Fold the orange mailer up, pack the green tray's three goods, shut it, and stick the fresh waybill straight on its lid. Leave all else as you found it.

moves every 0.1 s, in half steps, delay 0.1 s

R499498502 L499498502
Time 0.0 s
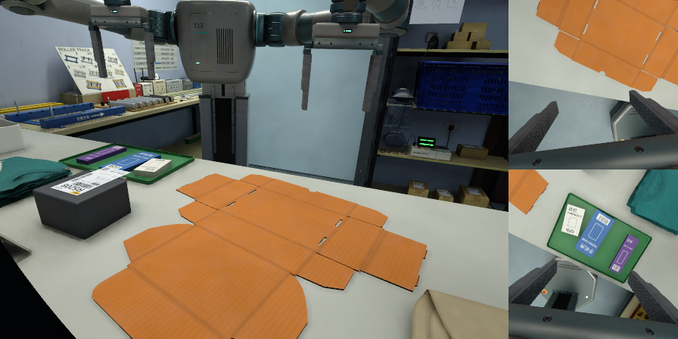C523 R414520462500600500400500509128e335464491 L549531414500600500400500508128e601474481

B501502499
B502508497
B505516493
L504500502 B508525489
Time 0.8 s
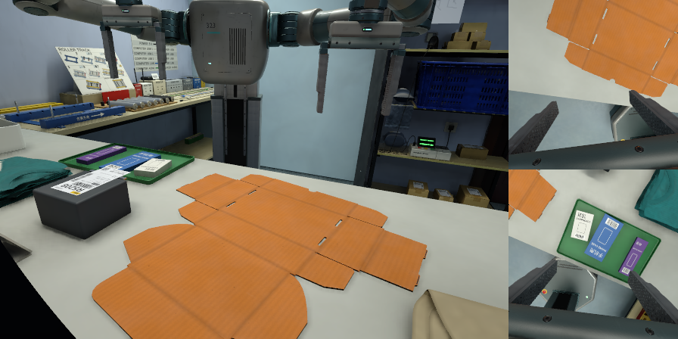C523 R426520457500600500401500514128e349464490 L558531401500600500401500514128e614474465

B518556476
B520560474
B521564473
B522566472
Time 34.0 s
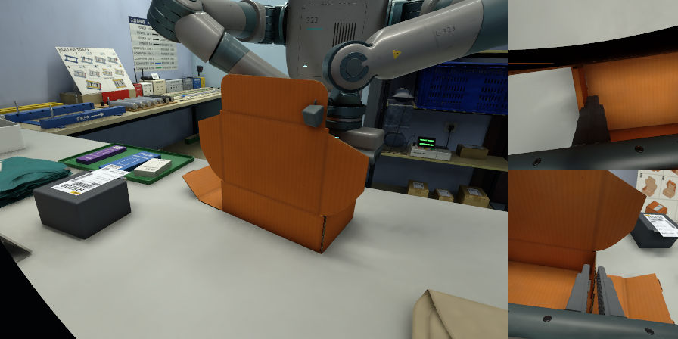C523 R493562394450556434421500561014e456479433 L538574365501600498421502561000e617477367

R448484569537482442500e315434681
R437490569532480439486e321446712
R432494569530480439500
R428496570529482436500 L504512502
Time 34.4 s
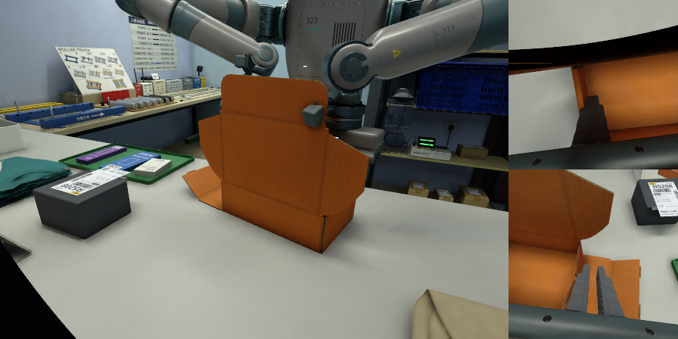C523 R485559406479583449418514555000e423465467 L538574365501600498421502561000e617477367

R427504567527484435500
R426512558523488438500
R429520551520492441500e450526661
R436544540517496449500e466566624
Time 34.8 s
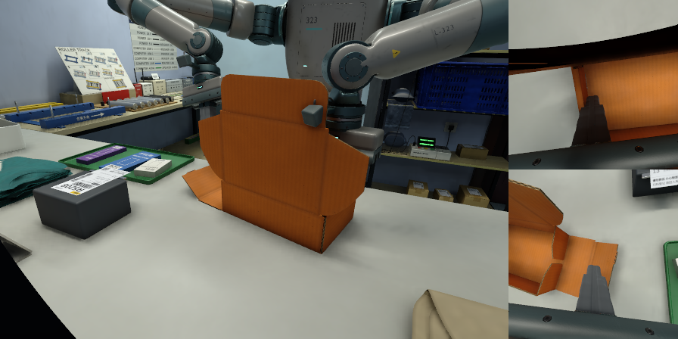C523 R473561417514592463421533552000e409464500 L538574365501600498421502561000e617477367

R444572535514498456500e477588588
R468586519510498470500e490574530
R496580500
R525556480
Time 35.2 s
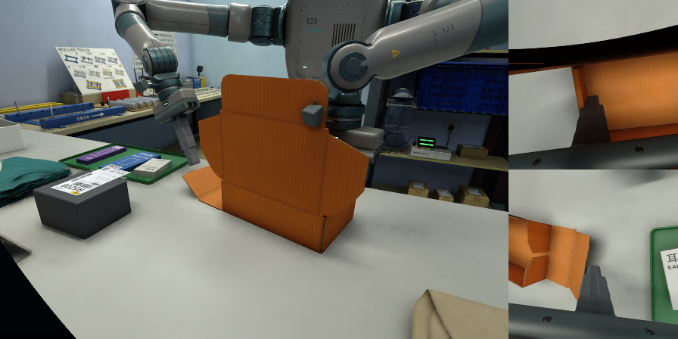C523 R465570422534589470429545554000e406474510 L538574365501600498421502561000e617477367

R546530467501500498500
R553492461
R550460462
R549432464e513460453
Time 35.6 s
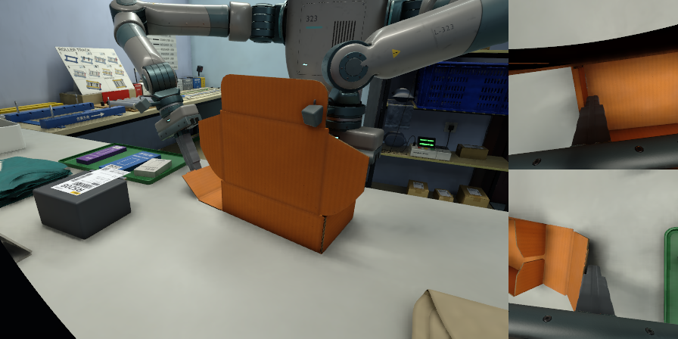C523 R470577418537588471430547554000e407477502 L538574365501600498421502561000e617476367

R549414464501500503500e516450450
R562408454504500506500
R578410442505500509500
R594430429507500509500
